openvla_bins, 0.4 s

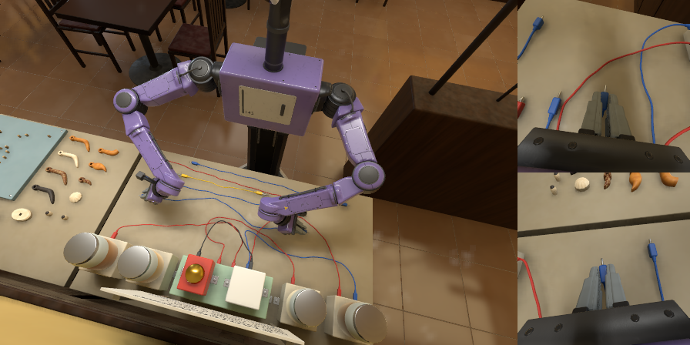R -468 93 986, -74 24 63, 12 -87 47, 12. L 174 232 961, 65 49 58, -23 85 -47, 12. Base. Camera 993, 5 -47 -88

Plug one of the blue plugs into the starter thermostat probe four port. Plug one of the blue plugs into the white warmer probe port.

184 145 95 131 103 81 0 132 143 106 125 156 177 0 128 128 128
